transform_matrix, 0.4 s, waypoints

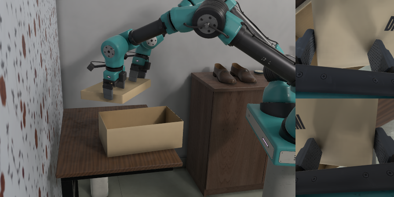R 704 -173 944, 19 21 -96, -26 -93 -26, 94. L 772 49 951, 5 -22 -97, -31 -93 20, 94. Camera 543 1277 1331, 7 -95 -32, -100 -8 2
right matrix: 0.948 -0.255 0.190 0.704 -0.294 -0.931 0.214 -0.173 0.123 -0.259 -0.958 0.944; gripper: 0.094
left matrix: 0.949 -0.311 0.049 0.772 -0.293 -0.929 -0.225 0.049 0.115 0.199 -0.973 0.951; gripper: 0.094

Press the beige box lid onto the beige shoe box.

right matrix: 0.828 -0.508 0.236 0.642 -0.551 -0.816 0.176 -0.098 0.103 -0.276 -0.956 0.942
left matrix: 0.827 -0.561 -0.032 0.769 -0.553 -0.802 -0.228 0.092 0.102 0.206 -0.973 0.950
